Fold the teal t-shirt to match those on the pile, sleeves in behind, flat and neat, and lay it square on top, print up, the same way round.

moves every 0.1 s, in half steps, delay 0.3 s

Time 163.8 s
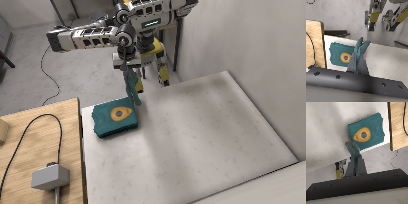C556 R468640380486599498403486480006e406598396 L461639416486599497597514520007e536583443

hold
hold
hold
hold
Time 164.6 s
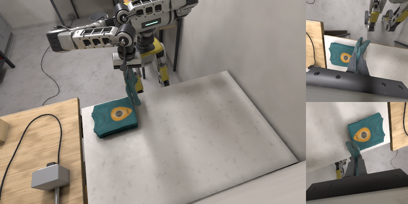C556 R468640380486599498403486480006e406598396 L461639416486599497597514520007e536583443

B495500536
R503498500 L502500501 B494500544
B493499551
B492499558
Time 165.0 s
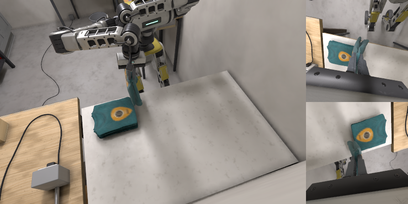C556 R476640381487599497405486473006e413598392 L466639416487599496595514527007e539583448

L500500500 B490499565
B489500571
R502500501 B489500575
B489499579
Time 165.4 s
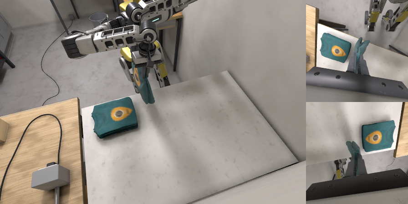C556 R493640384487599494410486458006e429598384 L477640417487599494589514543007e544583461

L501500498 B488499581
B488499583
B488499583
B488499582
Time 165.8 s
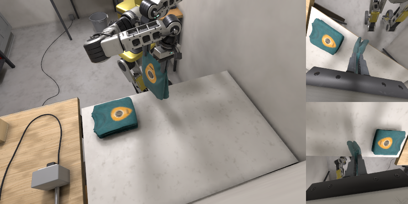C556 R516640393489599492423486438006e454598379 L492640422489599491577514562007e547583480

B488499580
B489499577
B490499573
B490499569
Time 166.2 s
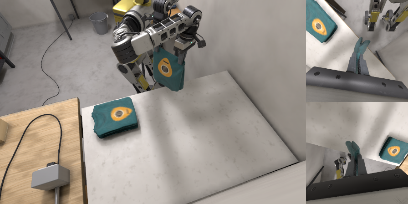C556 R536640408491599489440486421006e479598379 L507640430491599489560514579007e546583500

B491500563
B492500556
B493500548
L498500499 B494500541
